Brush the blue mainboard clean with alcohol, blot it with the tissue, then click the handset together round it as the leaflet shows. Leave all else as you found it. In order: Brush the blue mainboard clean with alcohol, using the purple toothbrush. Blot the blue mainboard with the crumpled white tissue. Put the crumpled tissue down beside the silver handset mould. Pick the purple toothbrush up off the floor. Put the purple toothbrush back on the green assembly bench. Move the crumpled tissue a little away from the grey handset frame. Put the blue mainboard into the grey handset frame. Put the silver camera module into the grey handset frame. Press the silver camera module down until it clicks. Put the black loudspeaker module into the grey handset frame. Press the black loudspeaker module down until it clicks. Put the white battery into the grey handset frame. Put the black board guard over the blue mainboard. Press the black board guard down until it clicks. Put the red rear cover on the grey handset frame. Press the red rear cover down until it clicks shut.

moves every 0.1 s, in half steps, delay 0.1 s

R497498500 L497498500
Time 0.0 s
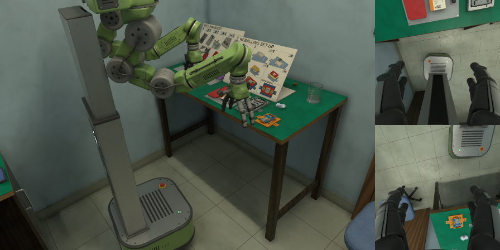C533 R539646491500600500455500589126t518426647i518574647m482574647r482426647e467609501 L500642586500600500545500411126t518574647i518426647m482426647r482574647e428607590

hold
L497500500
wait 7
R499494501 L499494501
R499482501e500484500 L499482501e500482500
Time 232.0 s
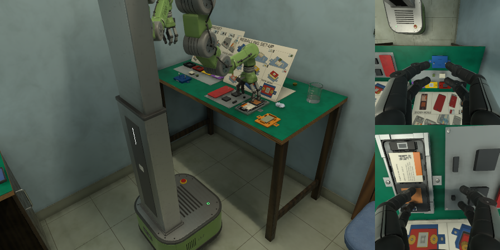C533 R571682602501600500440500580087t519449647i518552648m482552648r482440650e524609540 L466621681500600500441501581029t518523646i518477646m482478646r482523646e449586611

R415492573r500508497
R419498575r500506498
R421504576
R421506570r500501500
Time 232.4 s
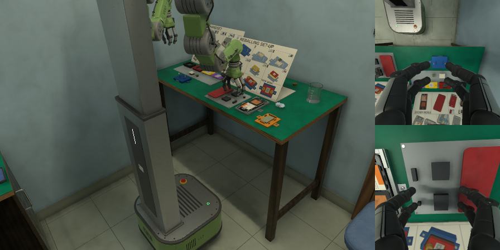C533 R553681618501600500440501580086t519449647i518551647m482551647r482448647e520608547 L465621681501600500441501581029t518523646i518477646m482478646r482523646e449586611

R424504568
R439502552501500501500
R460502533
R479502513
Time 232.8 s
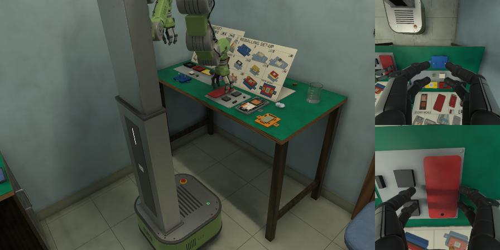C533 R539682631500600500440501580086t519449647i518551646m482551647r482449647e517604557 L465621681501600500441501581029t518523646i518477646m482478646r482523646e449586611

hold
hold
hold
hold
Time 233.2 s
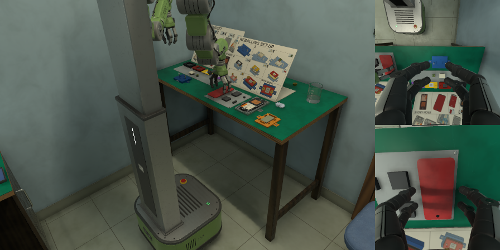C533 R537682632500600500440500580086t519449647i518551646m482551647r482449647e516604559 L465621681501600500441501581029t518523646i518477646m482478646r482523646e449586611

R499498499
R499500499
R500504497
R502510496
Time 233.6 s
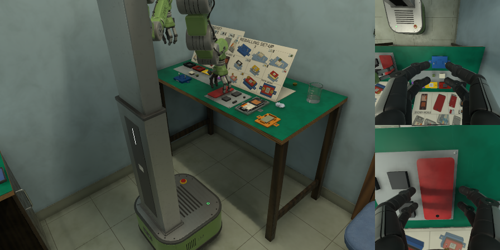C533 R537682632500600500440500580086t519449647i518551646m482551647r482449647e516604559 L465621681501600500441501581029t518523646i518477646m482478646r482523646e449586611

R503514497500498500500
R501518499
R499516499
R497514497
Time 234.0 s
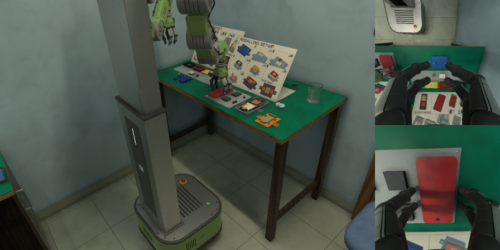C533 R538686632500600500440500580086t519449647i518551646m482551647r482449647e517603560 L465621681501600500441501581029t518523646i518477646m482478646r482523646e449586611

R500508497
R500504497
hold
hold
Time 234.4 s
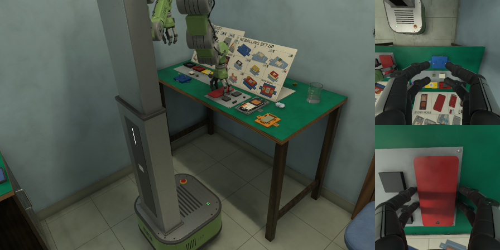C533 R538688632500600500440500580086t519449647i518551646m482551647r482449647e517603560 L465621681501600500441501581029t518523646i518477646m482478646r482523646e449586611

hold
Rt500505500i500495500m500495500r500505500
Rt500510496m500490496r500510496
Rt500508497i500495500m500492497r500506499
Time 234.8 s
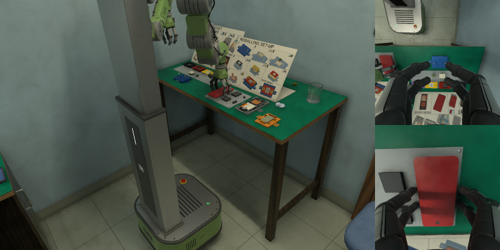C533 R538688632500600500440500580082t519452646i518549646m482549647r482451647e517603560 L465621681501600500441501581029t518523646i518477646m482478646r482523646e449586611

Rt500501501i500495498m500495497r500505497
Rt500494503i500495497m500498501r500502501
Rt500507498i500496501m500493501r500507500
Rt500512495i500491501m500488499r500513499
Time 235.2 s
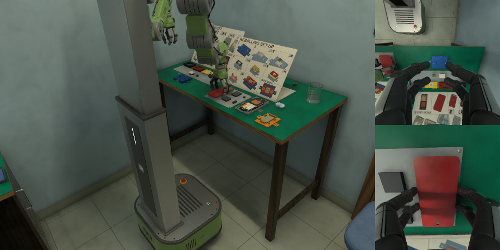C533 R538688632500600500440500580076t519453647i518544645m482544644r482455645e517603560 L465621681501600500441501581029t518523646i518477646m482478646r482523646e449586611

Rt500516495i500487501m500483498r500518498
Rt500511497i500483499m500482497
Rm500483498
Ri500484499
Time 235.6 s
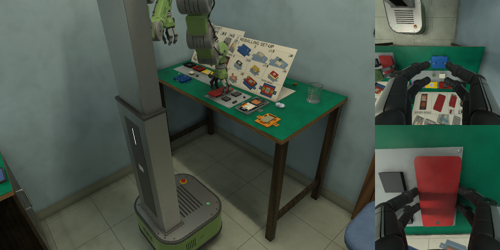C533 R538687632500600500440500580071t519458643i518545646m482544645r482457644e517603560 L465621681501600500441501581029t518523646i518477646m482478646r482523646e449586611

Ri500485499
hold
hold
R500492497
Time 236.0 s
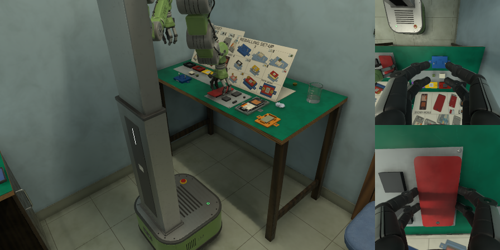C533 R538687632500600500440500580071t519458643i518545646m482544645r482457644e517603560 L465621681501600500441501581029t518523646i518477646m482478646r482523646e449586611

R502486496
R511478485
R522472470
R540476446
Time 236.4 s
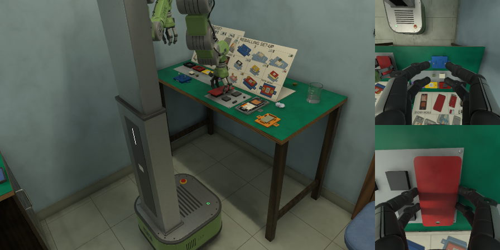C533 R539684630500600500439500580071t519458643i518545646m482544645r482457644e517604559 L465621681501600500441501581029t518523646i518477646m482478646r482523646e449586611

R557484425
R566492412
R572496409
R572498406
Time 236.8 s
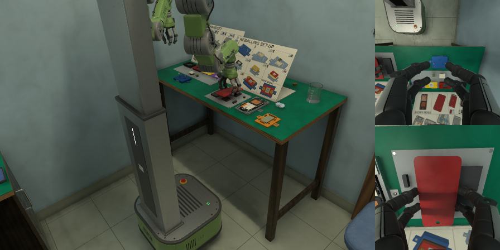C533 R551681615500600501440499580071t519458643i518545646m482544645r482457644e518608547 L465621681501600500441501581029t518523646i518477646m482478646r482523646e449586611

R572498406
R572496406
R572498409
R563502420
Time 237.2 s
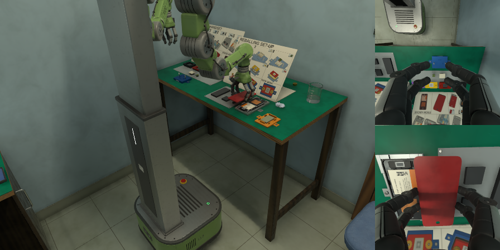C533 R566681596500600501440499580071t519458643i518545646m482544645r482457644e519611536 L465621681501600500441501581029t518523646i518477646m482478646r482523646e449586611

R551506434
R532508458
R515510478
R503506492
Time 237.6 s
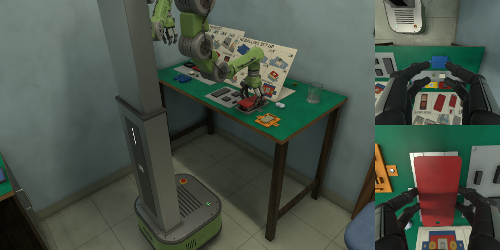C533 R575682585500600501440499580071t519458643i518545646m482544645r482457644e520612531 L465621681501600500441501581029t518523646i518477646m482478646r482523646e449586611

hold
R499498499
hold
R500500497
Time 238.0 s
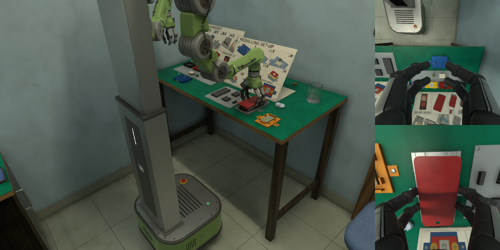C533 R576683584500600500440500580071t519458643i518545646m482544645r482457644e520612531 L465621681501600500441501581029t518523646i518477646m482478646r482523646e449586611

R500504497504498499500
R500508497507498496500
R499510496507498496500
R499512496507498496500
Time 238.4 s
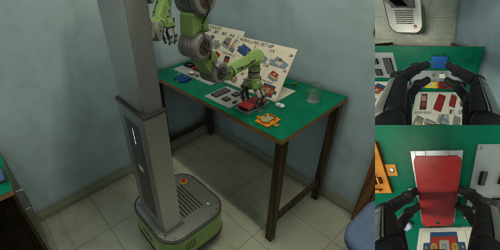C533 R576684584501600503439498579071t519458643i518545646m482544645r482457644e520612529 L465621681501600500441501581029t518523646i518477646m482478646r482523646e449586611

R499510496
R499508499
hold
R500504497
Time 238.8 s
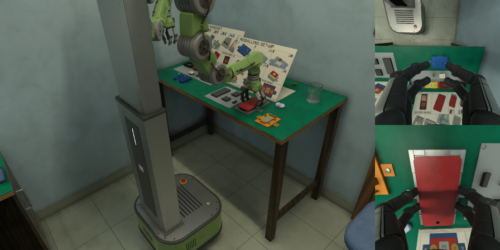C533 R576686584502600506438497578071t519458643i518545646m482544645r482457644e518613528 L465621681501600500441501581029t518523646i518477646m482478646r482523646e449586611

hold
hold
Rt500508499i500489499m500487498r500511499
Rt500503500i500496500m500496500r500504500
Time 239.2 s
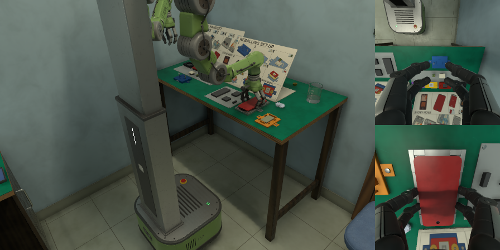C533 R576686584502600506438497578071t519458643i518545646m482544645r482457644e519613528 L465621681501600500441501581029t518523646i518477646m482478646r482523646e449586611

Rt500499501i500500501m500500501r500500501
R499502499t500499502i500501501m500501502r500499502
Rt500498503i500502501m500502502r500498502
Rt500498502i500503500m500502501r500497501
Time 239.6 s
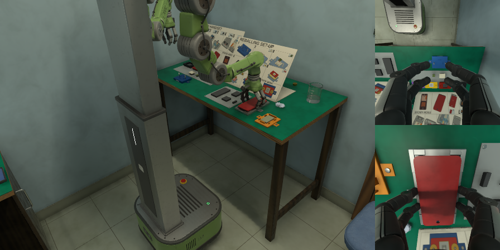C533 R576686584502600506438497578075t519456644i518546646m482546646r482456645e519613528 L465621681501600500441501581029t518523646i518477646m482478646r482523646e449586611

Rt500495501i500505500m500504500r500494501
Rt500494501i500506500m500502500r500494501
Ri500502500r500493501
Ri500499500r500493501
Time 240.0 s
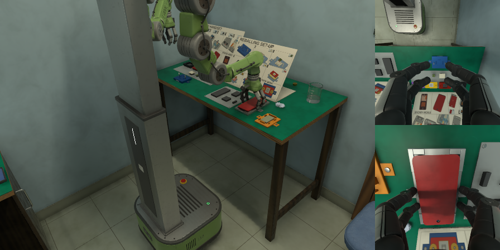C533 R576686584503600506438498579085t519451646i518551646m482549646r482454646e518613528 L465621681501600500441501581029t518523646i518477646m482478646r482523646e449586611

hold
R500496497500500503500r500499500
R499488499497500503500r500502500
R499484501494502502500t500501500
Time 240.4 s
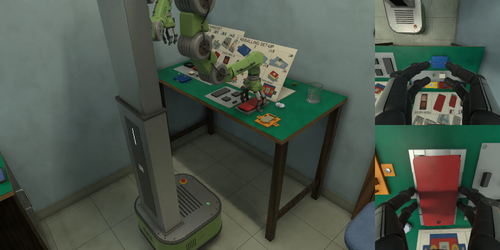C533 R576686584502600505438497579085t519449647i518550646m482549646r482448647e519613528 L465621681501600500441501581029t518523646i518477646m482478646r482523646e449586611

R499482501493504504500t500502500r500502500
R499488501493504504500
hold
hold
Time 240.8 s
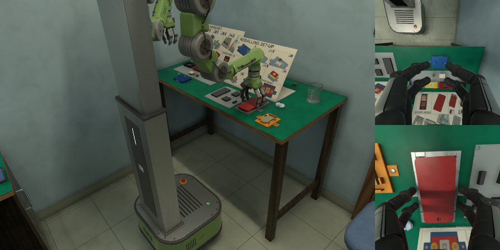C533 R576683584500600500440500580084t519450647i518550646m482549646r482450647e520612530 L465621681501600500441501581029t518523646i518477646m482478646r482523646e449586611

hold
Rt500502500i500497500m500497500r500502500
Rt500508497i500491496m500491495r500508497
Rt500511492i500487490m500488490r500511491
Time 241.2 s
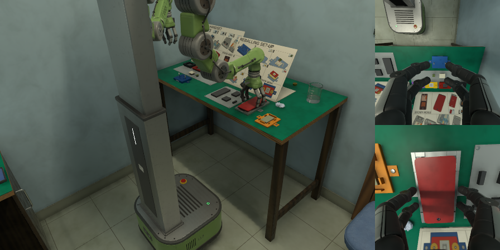C533 R576683584500600500440500580081t519452646i518548646m482548646r482451647e521612531 L465621681501600500441501581029t518523646i518477646m482478646r482523646e449586611

Rt500510491i500487486m500487486r500512488
Rt500507491i500490488m500492491r500511487
Ri500496493m500496493r500504493
Ri500498497m500497497r500504495
